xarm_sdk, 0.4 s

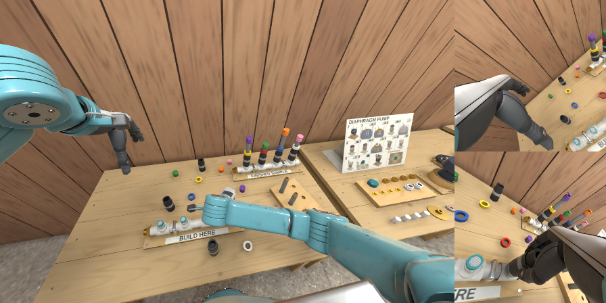R 410 -64 128, 0 -3 -100, 86 -51 2, 32, tips 13 21 124, 21 67 125, 4 69 125. L 440 172 439, 0 0 -100, -100 0 0, 96, tips 15 12 123, 21 -106 124, 4 -106 125. Base. Camera 121 -14 701, 72 -13 -68, -17 -98 0
right.set_servo_cartesian([410.4, -64.4, 128.1, 178.9, 1.5, 59.4])
right.set_gripper_position(281)
right.move_thumb(13.3, 21.2, 124.2)
right.move_index(21.4, 67.4, 125.1)
right.move_middle(4.2, 68.6, 124.9)
left.set_servo_cartesian([440.2, 172.4, 439.3, 180.0, 0.0, -90.0])
left.set_gripper_position(850)
left.move_thumb(15.2, 12.0, 123.1)
left.move_index(21.2, -105.7, 124.2)
left.move_middle(4.1, -106.2, 125.3)
base.move(0.0, 0.0, 0.0)

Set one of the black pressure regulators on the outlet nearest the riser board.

right.set_servo_cartesian([409.5, -63.2, 126.1, 178.9, 1.5, 49.9])
right.set_gripper_position(150)
right.move_thumb(18.5, 34.9, 121.2)
right.move_index(20.3, 59.5, 123.3)
right.move_middle(3.8, 64.1, 124.1)
left.set_servo_cartesian([440.6, 172.3, 439.4, 180.0, 0.0, -90.0])
base.move(-0.1, 0.0, 0.0)
